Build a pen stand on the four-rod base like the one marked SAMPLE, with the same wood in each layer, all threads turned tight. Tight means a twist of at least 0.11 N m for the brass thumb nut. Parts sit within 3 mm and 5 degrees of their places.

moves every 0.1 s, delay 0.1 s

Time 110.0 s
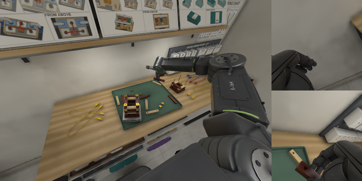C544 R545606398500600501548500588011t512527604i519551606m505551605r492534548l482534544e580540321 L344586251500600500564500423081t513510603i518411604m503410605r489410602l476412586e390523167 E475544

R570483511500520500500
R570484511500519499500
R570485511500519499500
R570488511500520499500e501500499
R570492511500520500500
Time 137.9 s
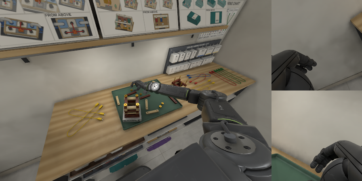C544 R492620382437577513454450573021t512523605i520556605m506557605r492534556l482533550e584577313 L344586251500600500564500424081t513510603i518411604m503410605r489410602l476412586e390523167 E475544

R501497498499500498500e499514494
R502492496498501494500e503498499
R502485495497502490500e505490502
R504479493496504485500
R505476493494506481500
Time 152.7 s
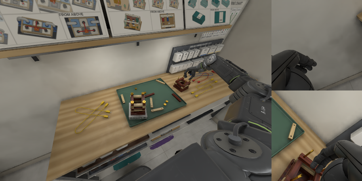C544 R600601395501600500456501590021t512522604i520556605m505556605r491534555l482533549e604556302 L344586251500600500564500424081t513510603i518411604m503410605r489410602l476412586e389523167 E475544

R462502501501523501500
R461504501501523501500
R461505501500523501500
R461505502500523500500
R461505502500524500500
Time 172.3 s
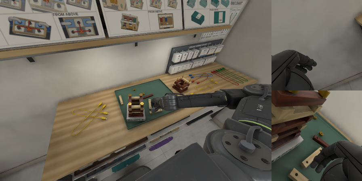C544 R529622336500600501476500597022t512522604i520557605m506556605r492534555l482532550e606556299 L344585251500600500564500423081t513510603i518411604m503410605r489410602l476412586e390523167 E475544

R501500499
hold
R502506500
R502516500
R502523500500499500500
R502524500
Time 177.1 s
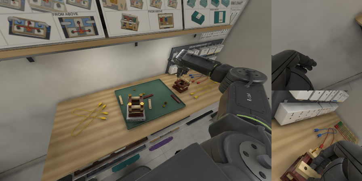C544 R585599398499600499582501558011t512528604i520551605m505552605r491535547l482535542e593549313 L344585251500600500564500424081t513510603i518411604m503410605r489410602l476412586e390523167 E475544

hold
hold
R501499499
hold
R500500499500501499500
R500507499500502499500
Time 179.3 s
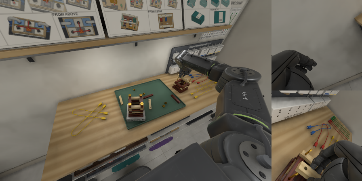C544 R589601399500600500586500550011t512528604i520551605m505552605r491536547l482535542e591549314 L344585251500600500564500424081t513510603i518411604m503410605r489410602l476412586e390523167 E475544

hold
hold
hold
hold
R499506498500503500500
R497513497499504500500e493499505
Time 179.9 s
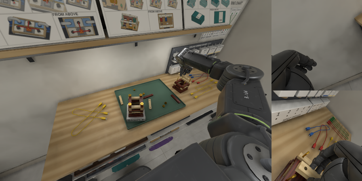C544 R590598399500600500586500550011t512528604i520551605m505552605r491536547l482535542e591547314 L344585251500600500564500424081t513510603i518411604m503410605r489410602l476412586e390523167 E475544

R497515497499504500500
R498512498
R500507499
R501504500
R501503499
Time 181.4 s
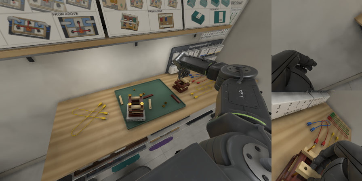C544 R589605399500600499588500547011t512528604i520551605m505552605r491536547l482535542e589548316 L344585251500600500564500424081t513510603i518411604m503410605r489410602l476412586e390523167 E475544

R501510499
R501517499
R500522499
R501523499
R501518499
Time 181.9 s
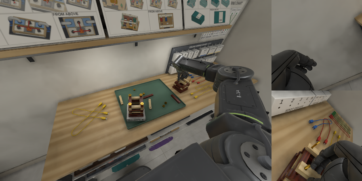C544 R589611399500600499588500547011t512528604i520551605m505552605r491536547l482535542e589549316 L344585251500600500564500423081t513510603i518411604m503410605r489410602l476412586e390523167 E475544

R501511499
hold
hold
R500500499
hold
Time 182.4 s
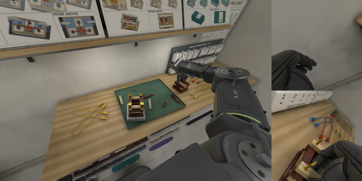C544 R589614399500600499588500547011t512528604i520551605m505552605r491536547l482535542e588551317 L344585251500600500564500424081t513510603i518411604m503410605r489410602l476412586e390523167 E475544

hold
Rt501509497i499495498m500496498
Rt501500500i500499500m500499500
Rt500499500i500501500m500501500
Rt500499500i500502500m500502500
Rt500499500i500502500m500503500
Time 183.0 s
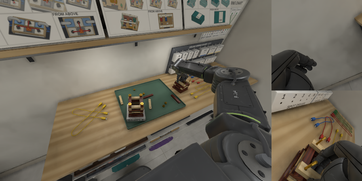C544 R589614399500600499588500547014t512526604i520552605m506553605r491536547l482535542e588551317 L344585251500600500564500424081t513510603i518411604m503410605r489410602l476412586e390523167 E475544

Rt500498500i500503500m500503500
Rt500497500
Ri500502500r500500501l500500501
Ri500502500r500499503l501498502
Rr500498506l500499504
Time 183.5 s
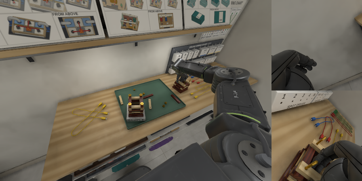C544 R589615399500600499588500547020t512523604i520555605m506556605r491536547l482535543e588551317 L344585251500600500564500424081t513510603i518411604m503410605r489410602l476412586e390523167 E475544

Rr500499504l500498505
Rl500499504
R500492499r500500502l501499503
R500479499
R498465499501499500500
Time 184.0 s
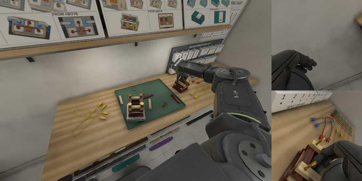C544 R589613399500600499588500547021t512523604i520556605m506556605r492534553l482533548e588551317 L344585251500600500564500424081t513510603i518411604m503410605r489410602l476412586e390523167 E475544

R495454498501495500500r500500502l500500501e508481493
R488458497500490500500e508481493
R480474496500484500500e508486493
R475490495500480500500e509493492
R473501494500477500500r500499501
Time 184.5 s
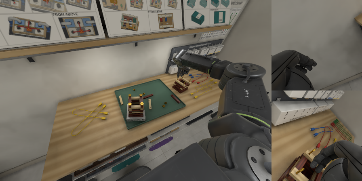C544 R584599398501600500582500557021t512523604i520556605m506556605r492534555l482532550e591545314 L344585251500600500564500424081t513510603i518411604m503410605r489410602l476412586e390523167 E475544

R473505493500476500500
R473507492500476501500
R473507492500476501500
R473507491500476501500
R474507491500475501500
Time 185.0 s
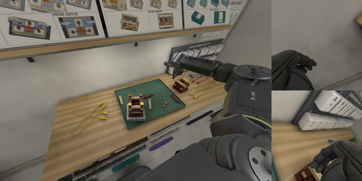C544 R573602396501600500558500581021t512523604i520556605m506556605r492533556l482533550e595545311 L344585251500600500564500423081t513510603i518411604m503410605r489410602l476412586e390523167 E475544

R474507490500475501500
R475508489500476501500
R475508489500476500500
R476508488500476500500
R477507488500476501500
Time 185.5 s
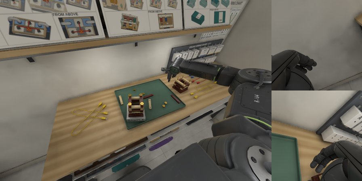C544 R562605392501600500527500596021t512523604i520556605m506556605r492533556l482533550e598547308 L344585251500600500564500424081t513510603i518411604m503410605r489410602l476412586e390523167 E475544

R478507487500476501500
R478507486500476501500
R478508485500476501500
R479507485500476501500
R479507484500476501500
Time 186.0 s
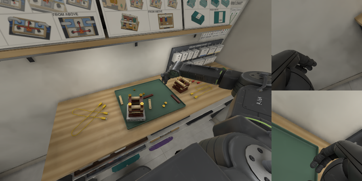C544 R553609387500600500493500600021t512523604i520556605m506556605r492533556l482533550e601548306 L344585251500600500564500424081t513510603i518411604m503410605r489410602l476412586e390523167 E475544

R480507483500476500500
R480508482500475500500
R481508482500475501500
R481507482500476501500
R482507481500476501500
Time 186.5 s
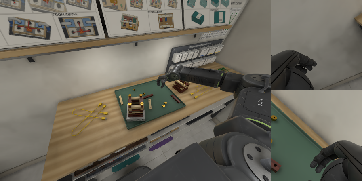C544 R544612380500600500459500591021t512523604i520556605m506556605r492533556l482533550e602550304 L344585251500600500564500423081t513510603i518411604m503410605r489410602l476412586e390523167 E475544

R482507481500476500500
R483507480500476500500
R483507479500476501500
R484508478500476501500
R485508478500476501500
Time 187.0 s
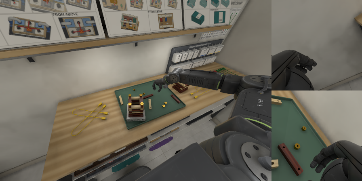C544 R537615372500600500431500572021t512523604i520556605m506556605r492533556l482533550e603550304 L344585251500600500564500424081t513510603i518411604m503410605r489410602l476412586e390523167 E475544

R485507477500476500500e498499503
R485507476500476500500e498499503
R485507475500476500500e498500503
R486508475500475500500e497501504
R487508475500475500500
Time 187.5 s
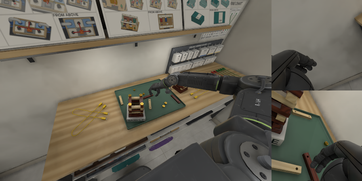C544 R531619363500600501411500545021t512523604i520556605m506556605r492533556l482533550e602551304 L344586251500600500564500423081t513510603i518411604m503410605r489410602l476412586e390523167 E475544

R487507474500476501500
R488508473500476500500
R489507474500478500500
R491506478500481500500
R494504484500486500500
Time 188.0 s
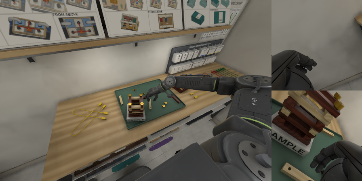C544 R526622352500600501401500513021t512523604i520556605m506556605r492533556l482533550e601552305 L344586251500600500564500424081t513510603i518411604m503410605r489410602l476412586e390523167 E475544

hold
hold
hold
hold
R501510499
R501520499
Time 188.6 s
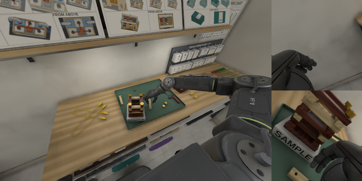C544 R524623350500600501400500503021t512523604i520556605m506556605r492533556l482533550e600552306 L344586251500600500564500424081t513510603i518411604m503410605r489410602l476412586e390523167 E475544

R501525499
R501523499
R501516499
hold
hold
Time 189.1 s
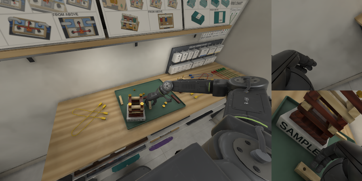C544 R525631349500600501400500503021t512523604i520556605m506556605r492533556l482533550e599555308 L344586251500600500564500423081t513510603i518411604m503410605r489410602l476412586e390523167 E475544

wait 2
Rt501502500i500498500m500498500
Rt501504500i500495500m500495500
hold
Rt500504500i500495500m500495500
Rt500499500i500498500m500499500
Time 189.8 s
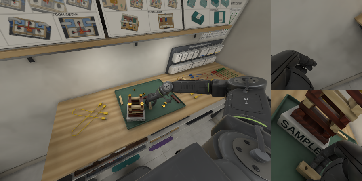C544 R525632349500600501400500503015t513525604i520553605m506553605r492533556l482533550e598555308 L344586251500600500564500424081t513510603i518411604m503410605r489410602l476412586e390523167 E475544

Rt500507498i499497499m499497499r500500499
Rt501514495i499494498m499494497r500500497l501501498
Rt502520493i498492497m499492496
Rt502518494
Ri498491497m500491496r500500498l500500498
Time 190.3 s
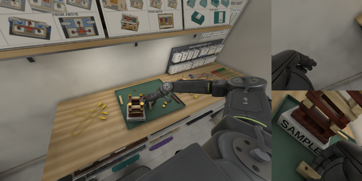C544 R525632349500600501400500503011t513527604i520551605m505551605r492533554l482533548e598555308 L344586251500600500564500424081t513510603i518411604m503410605r489410602l476412586e390523167 E475544

Rr500500498
Rr500500498l500500498
R501497500r500500498l500500498
R503487502500501500500
R508475506500504500500r500500498l500501498
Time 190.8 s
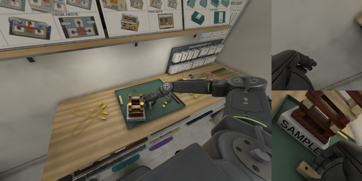C544 R525631349500600501400500503011t513527604i519551605m506551605r492533551l482533545e598555308 L344586251500600500564500424081t513510603i518411604m503410605r489410602l476412586e390523167 E475544

R521469517500509500500
R536468529500515500500
R546470538499519501500i499491497r500501499l500501499
R550471541499521501500
R551472542500522500500
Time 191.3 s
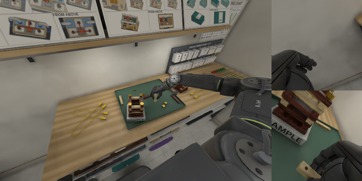C544 R536620359500600500402500520011t513527604i519551605m506551605r492534549l482535543e603552303 L344586251500600500564500423081t513510603i518411604m503410605r489410602l476412586e390523167 E475544

R551471543500522500500
R551471543500522500500r500501499
R551471543500522500500
R552471543500522499500e497492504 Le500501500
R552471543501522499500
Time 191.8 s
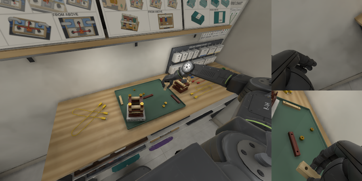C544 R557608377499600499413499549011t513527604i520551605m506551605r492535548l482535543e605551300 L344586251500600500564500423081t513510603i518411604m503410605r489410602l476412586e390523167 E475544

R552472543501522499500
R552475543501523499500r499501499
R553482544500523499500
R552490544500523499500
R546496539500520499500
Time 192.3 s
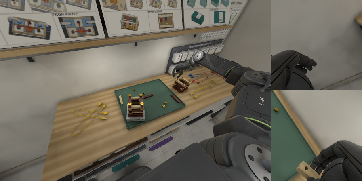C544 R578598396499600499433500574011t513527604i520551605m506551605r491536547l482535543e601548306 L344585251500600500564500424081t513510603i518411604m503410605r489410602l476412586e390523167 E475544

R538498532501517499500
R524499520501511499500
hold
hold
hold
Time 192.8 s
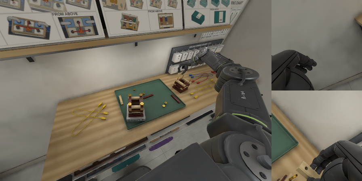C544 R590598406499600499447500585011t513527604i520551605m506551605r491536547l482535543e590549315 L344585251500600500564500424081t513510603i518411604m503410605r489410602l476412586e390523167 E475544

R501500500
hold
hold
hold
R500507498
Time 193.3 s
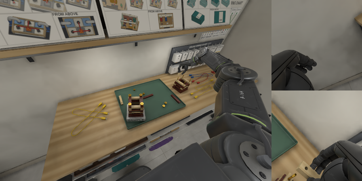C544 R590598406499600500448500585011t513527604i520551605m506551605r491536547l482535543e590549315 L344585251500600500564500424081t513510603i518411604m503410605r489410602l476412586e390523167 E475544

R500514496
R500516496
R501514497
R500510499
R500508499
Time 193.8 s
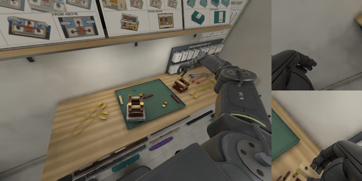C544 R590603405499600500448500585011t513527604i520551605m506551605r491536547l482535543e590551315 L344585251500600500564500424081t513510603i518411604m503410605r489410602l476412586e390523167 E475544

R500505499
hold
hold
hold
R500504499
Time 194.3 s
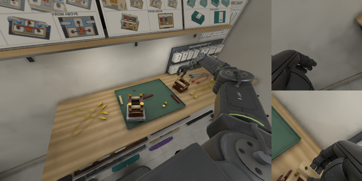C544 R590605405499600500447500585011t513527604i520551605m506551605r491536547l482535543e590552315 L344585251500600500564500423081t513510603i518411604m503410605r489410602l476412586e390523167 E475544

R500508499
R500512499
R500513499
R500515498500500499500
R500514500
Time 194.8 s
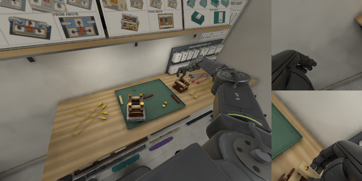C544 R590609406500600500447500585011t513527604i520551605m506551605r491536547l482535543e589554316 L344585251500600500564500424081t513510603i518411604m503410605r489410602l476412586e390523167 E475544

R500508499
hold
hold
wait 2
Rt500509497i500496498m499496498
Rt500501500i500500501m500499500
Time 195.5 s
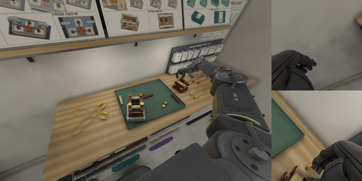C544 R590612405500600500448500585011t513527604i520551605m506551605r491536547l482535543e589555316 L344585251500600500564500424081t513510603i518411604m503410605r489410602l476412586e390523167 E475544

Rt500499500i500501500m500501500
Rt500499500i500502500m500502500
Rt500498500i500502500m500502500
Rt500498500i500503500m500503500
Rt500498500
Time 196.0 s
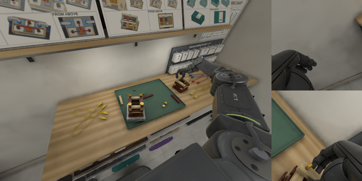C544 R590612405500600500448500585016t512525604i520554606m505553605r491536547l482535543e589555316 L344585251500600500564500423081t513510603i518411604m503410605r489410602l476412586e390523167 E475544

Ri500502500m500502500r500499503l500499502
Rt500499500m500502500
Rt500499500i500501500r500499506l501498505
Rl500499502
hold
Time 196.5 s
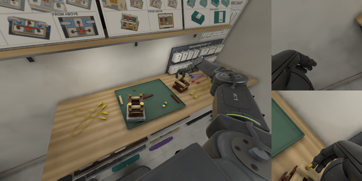C544 R590612405500600500448500585021t512523604i520556606m506556605r491534551l482533546e589555316 L344585251500600500564500424081t513510603i518411604m503410605r489410602l476412586e390523167 E475544

R501492499r500500502l500500501e500493499
R500479499
R494467500501503500500r500500502
R481462501501508501500l501500501
R468469501502514502500l501500501
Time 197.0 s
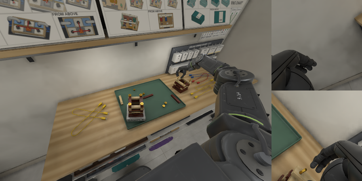C544 R589605406500600500449500586021t512522604i520556605m506557605r491534555l482533548e590552315 L344585251500600500564500424081t513510603i518411604m503410605r489410602l476412586e390523167 E475544

R455481502503519502500r500499501l500500501
R448492501503522503500l500500501
R444498500503523504500l500500501
R443500497503524504500e496487502
R444501494503524504500e493490505
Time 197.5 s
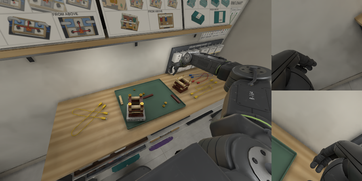C544 R570599407498600503475496597021t512522604i520556605m505557605r491534556l482533549e595546311 L344585251500600500564500424081t513510603i518411604m503410605r489410602l476412586e390523167 E475544

R446500492503524505500e491494507
R447500490503524505500e488496509
R448501487503524505500e485495511
R449501485503525505500
R451500482503525505500
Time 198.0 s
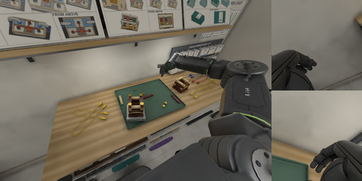C544 R548600403494600508509492599021t512522604i520556605m505557605r491534556l482533550e591543314 L344585251500600500564500424081t513510603i518411604m503410605r489410602l476412586e390523167 E475544

R451500479503525506500
R452501476502524506500
R453502473501524506500e469492517
R455501470501524506500e468490516
R456501467501524506500e464488516
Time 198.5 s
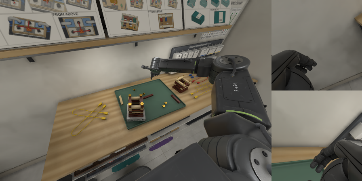C544 R528601394490599514543491590021t512522604i520556605m505557605r491534556l482533550e582541320 L344585251500600500564500424081t513510603i518411604m503410605r489410602l476412586e390523167 E475544

R457502464501524506500e460485515
R457502462500524506500e456479513
R462502463500522506500e454474510
R468501467500519505500e457472506
R479500475500514504500e466477503
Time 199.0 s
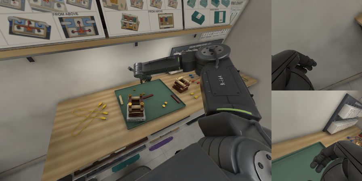C544 R510602380487597519570495571021t512522604i520556605m505557605r491534556l482533550e566534326 L344585251500600500564500424081t513510603i518411604m503410605r489410602l476412586e390523167 E475544

R489499486e479486501
Re490493500
R500500498
hold
R501500499499500500500
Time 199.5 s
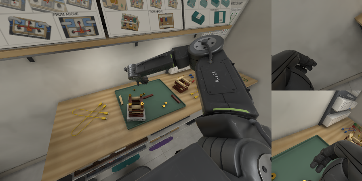C544 R506602375487597521577497564021t512522604i520556605m505557605r491534556l482533550e558528326 L344586251500600500564500424081t513510603i518411604m503410605r489410602l476412586e390523167 E475544

hold
hold
B500501500
B500508500
B499520500
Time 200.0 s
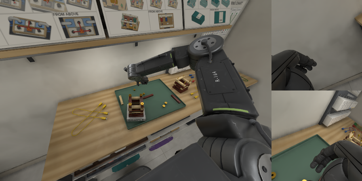C544 R506602375487597520577498564021t512522604i520556605m505557605r491534556l482533550e558528326 L344585251500600500564500424081t513510603i518411604m503410605r489410602l476412586e390523167 E475544

B498533500
B498544500
B498551500
B498552500
B498549500
